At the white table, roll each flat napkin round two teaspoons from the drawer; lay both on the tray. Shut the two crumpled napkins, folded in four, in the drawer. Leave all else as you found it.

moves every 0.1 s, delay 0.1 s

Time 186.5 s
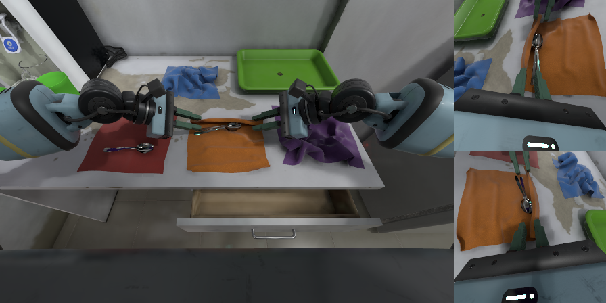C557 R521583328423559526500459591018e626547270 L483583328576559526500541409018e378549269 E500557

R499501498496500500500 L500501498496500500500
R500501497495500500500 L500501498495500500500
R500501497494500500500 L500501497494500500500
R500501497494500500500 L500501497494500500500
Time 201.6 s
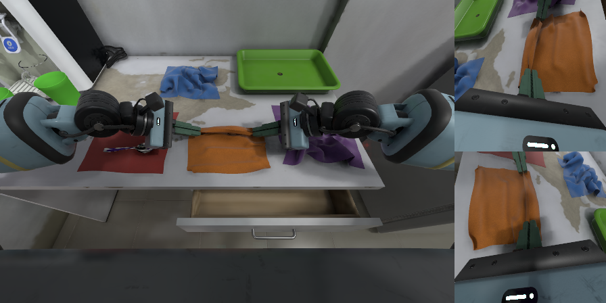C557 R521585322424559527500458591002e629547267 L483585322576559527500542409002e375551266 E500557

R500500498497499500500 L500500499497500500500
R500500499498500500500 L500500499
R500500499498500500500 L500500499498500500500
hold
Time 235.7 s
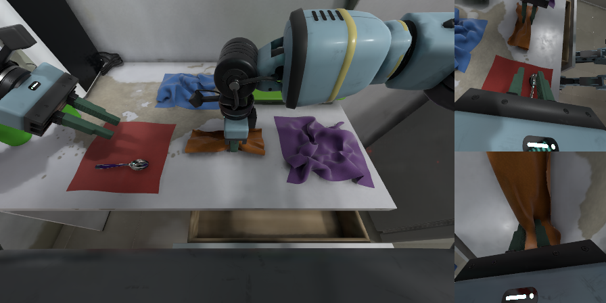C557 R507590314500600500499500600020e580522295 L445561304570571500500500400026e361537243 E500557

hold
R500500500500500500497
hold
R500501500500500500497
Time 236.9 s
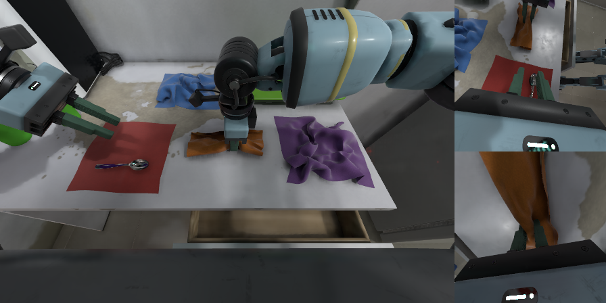C557 R507589314500600500499500600016e580521295 L445561304570571500500500400026e361537243 E500557

R500492500
R500490500
R500488500500500500497
R500487500
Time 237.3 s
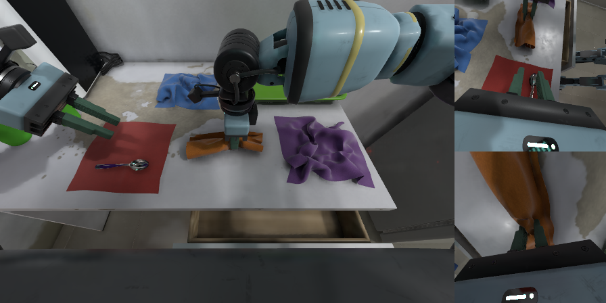C557 R507585314500600500499500600015e580519295 L445561304570571500500500400026e361537243 E500557

R500487500500500500497
R500487501
R500487501500500500497
R500487500
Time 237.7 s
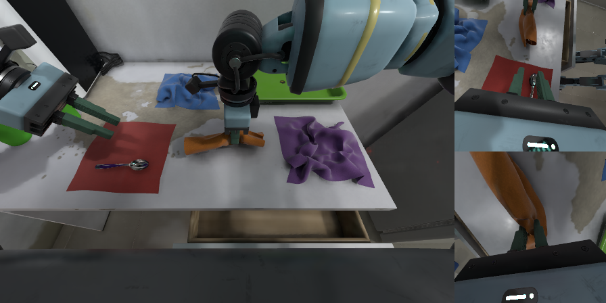C557 R507580314500600500499500600015e581517294 L445561304570571500500500400026e361537243 E500557

R499489500
R499490500500500500497
R500492500
R500495500500500500497
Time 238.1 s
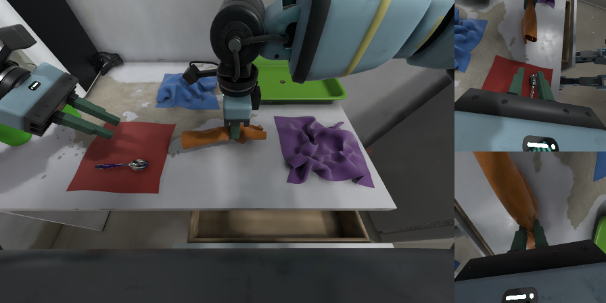C557 R506575314500600500499500600014e580515294 L445561304570571500500500400026e361537243 E500557

R500497500500500500497
R500499500500500500497
hold
hold
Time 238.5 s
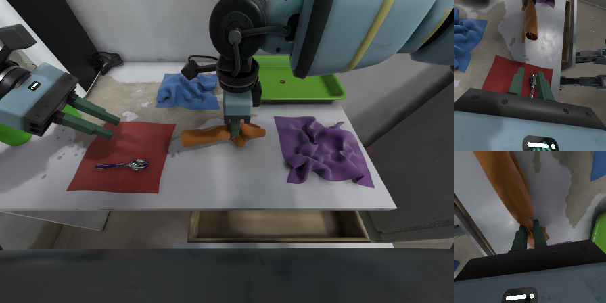C557 R506574314500600500499500600013e580514294 L445561304570571500500500400026e361537243 E500557

hold
hold
hold
hold
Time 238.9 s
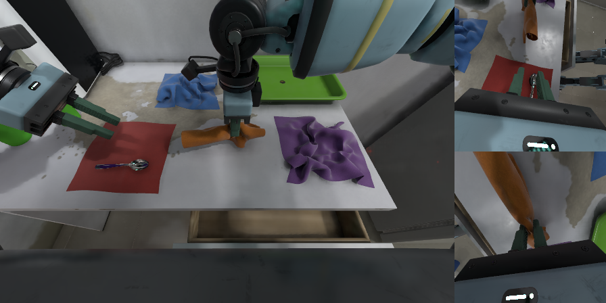C557 R506574314500600500499500600013e580514294 L445561304570571500500500400026e361537243 E500557

hold
hold
hold
hold
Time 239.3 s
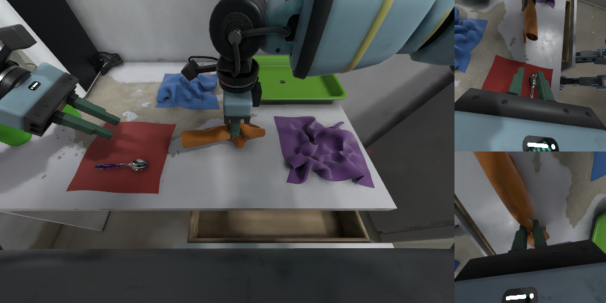C557 R506574314500600500499500600013e580514294 L445561304570571500500500400026e361537243 E500557

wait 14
R500500500500500500497
hold
R500500501500501500500
R501499502500502500500
R502498504500504500500
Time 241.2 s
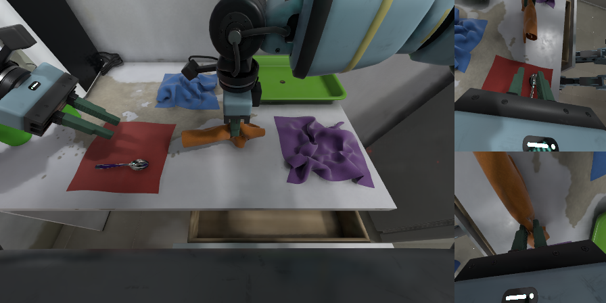C557 R507574314501600500501500600013e580514294 L445561304570571500500500400026e361537243 E500557

R503498506501506500500
R504498507501508500500
R505497509500510500500
R506496511500512500500
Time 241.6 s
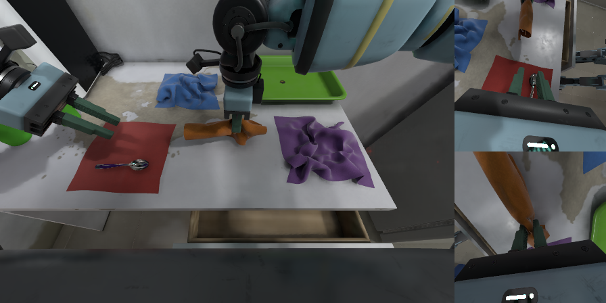C557 R508573317501600500513500599013e581514294 L445561304570571500500500400026e361537243 E500557

R506496511501513500500
R506496512501515500500e503496498
R507496513501515501500e503495498
R507495514501515501500e502497499
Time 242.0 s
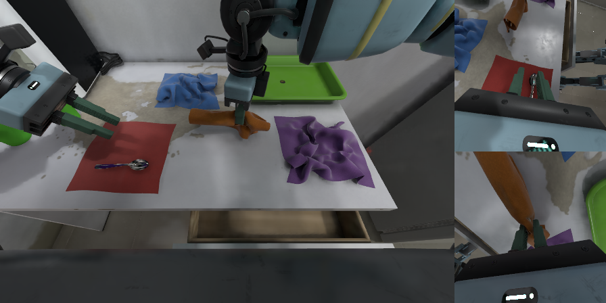C557 R511571323500600501534499594013e582512293 L445561304570571500500500400026e361537243 E500557

R507495514501515500500e501497499
R507497513501515500500e500496499
R506497513501515500500
R506496513501515500500
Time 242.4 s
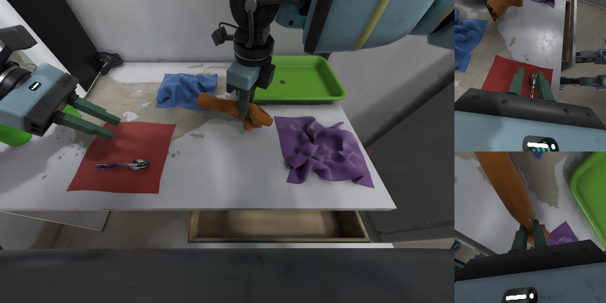C557 R514569329500600502555498583013e583511293 L445561304570571500500500400026e361537243 E500557

R507496513501514500500
R507496514502514501500
R507496514502515501500
R507496513502515500500
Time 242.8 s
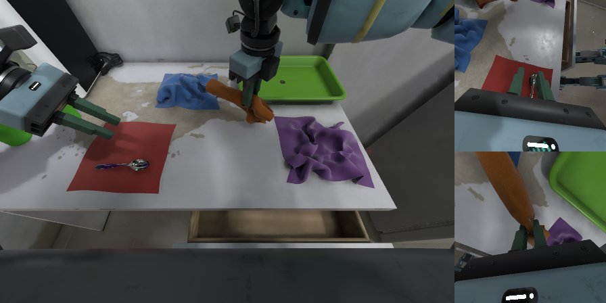C557 R517568335500600504573497569013e583511292 L445561304570571500500500400026e361537243 E500557

R506497513502515500500
R506497513502515501500
R507497514502515501500
R507497514502515501497
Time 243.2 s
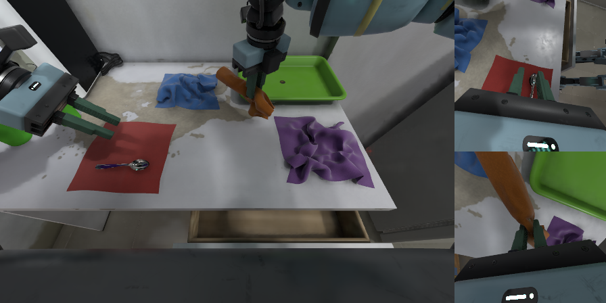C557 R520566341500600506587497550013e583510292 L445561304570571500500500400026e361537243 E500557

R506498513502514501500
R507498514502514501500
R507499514502515501500
R507500513502515501500
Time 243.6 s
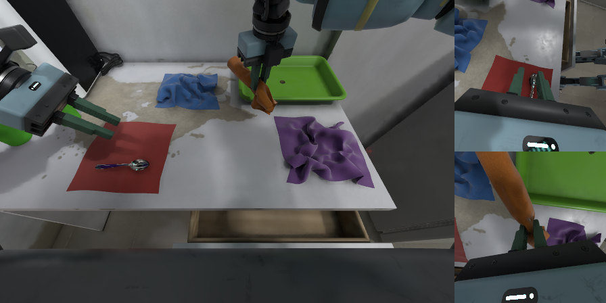C557 R523566347500600509596497529013e582511292 L445561304570571500500500400026e361537243 E500557

R507500513503515501500
R506500514503515502500
R506499514502514502500
R507500513502514502497
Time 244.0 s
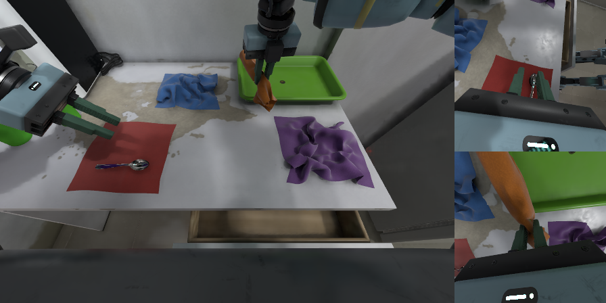C557 R526566353500599512600499506013e582511293 L445561304570571500500500400026e361537243 E500557

R507500513503515502500
R507500514503515502497
R507499514503514502500
R506500513503514502500e496496500
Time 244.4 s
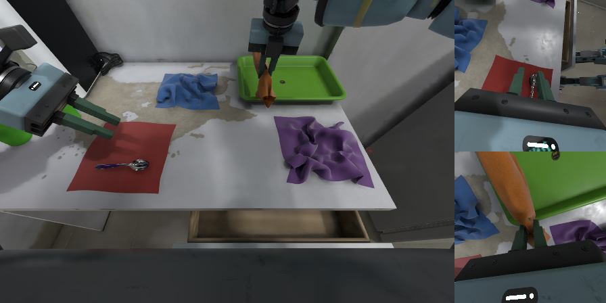C557 R529566359500599516599503484013e581512293 L445561304570571500500500400026e361537243 E500557

R506500513503514502500e498498499
R506499514504514502497e497500501
R507500514504515503500
R507499514503515503500
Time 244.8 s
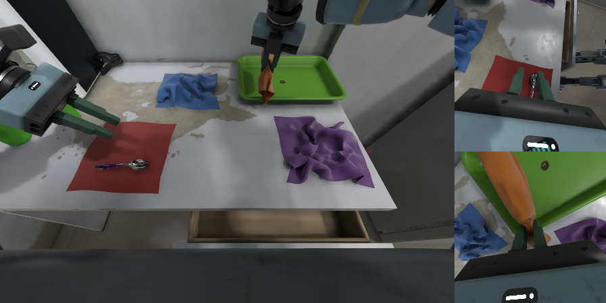C557 R532565365500598521592508462013e580511293 L445561304570571500500500400026e361537243 E500557

R507499513503514503500
R506500513504514503500
R507500514504514504500
R507500514504514504500
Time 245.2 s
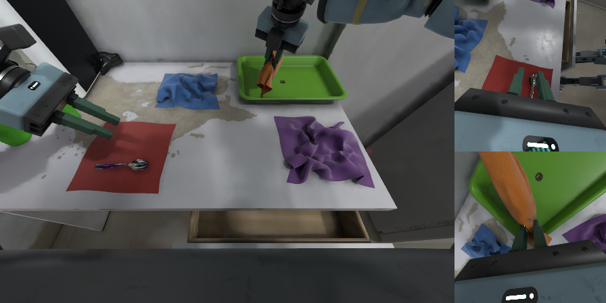C557 R535565371500597526581515444013e579512293 L445561304570571500500500400026e361537243 E500557

R507499514504514504500
R506499513503513504500
R506500513504514504500
R506501514504514504500
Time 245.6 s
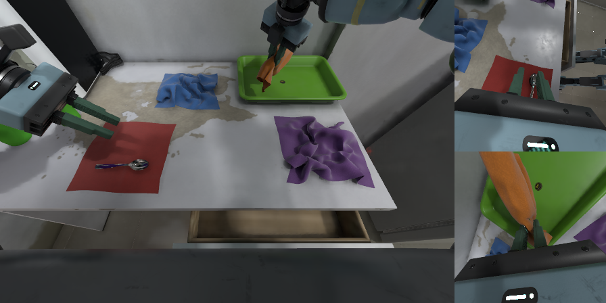C557 R538565377500595532566524429013e578513294 L445561304570571500500500400026e361537243 E500557

R506500513504513505500
R506500514504513505500
R507500514504514505500
R506500513504513505500
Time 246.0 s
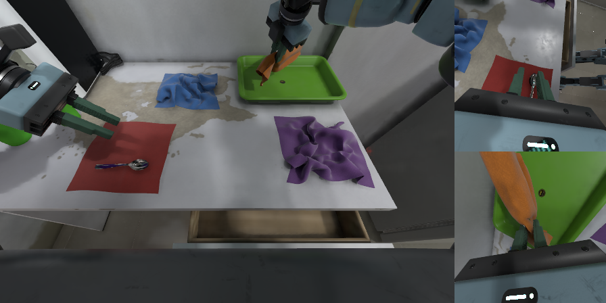C557 R541565383499593537548533419013e577515295 L445561304570571500500500400026e361537243 E500557

R507500513505513505500
R507501514505513505500
R507501514504513506500
R506501513504513506500
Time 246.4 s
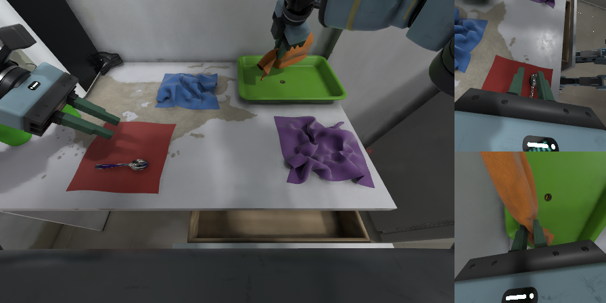C557 R544566389499590543527542413013e576517295 L445561304570571500500500400026e361537243 E500557

R506500513505513506500
R506501513505512507500
R506501513504512507500
R506501513504512506500
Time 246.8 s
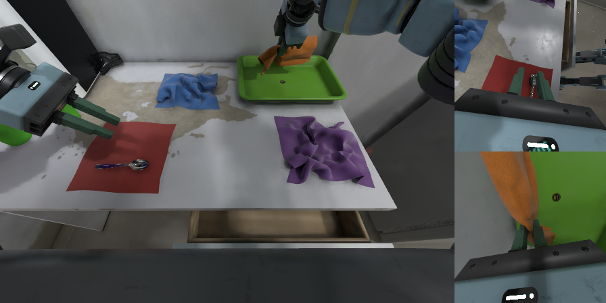C557 R547566395499587549506549413013e575520296 L445561304570571500500500400026e361537243 E500557

R506501512505511506500
R505506510504509505500
R504511507502507503500
R501516503501503502500
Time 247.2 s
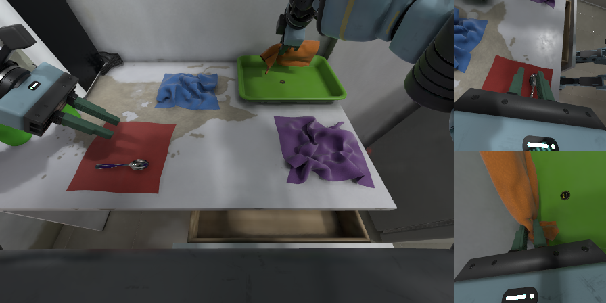C557 R549569399500584554489554416013e573523297 L445561304570571500500500400026e361537243 E500557

R500517501
R501515500500500500500
R500509500
R500504499
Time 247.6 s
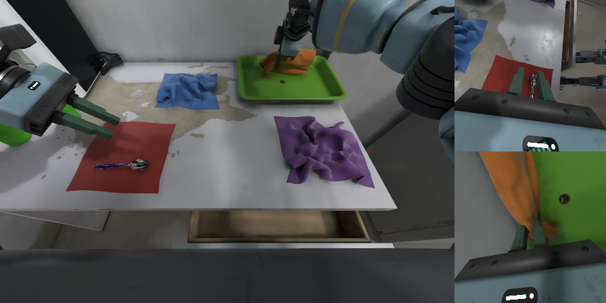C557 R549575400500584555489554417013e574526297 L445561304570571500500500400026e361537243 E500557

hold
R500500500
hold
hold
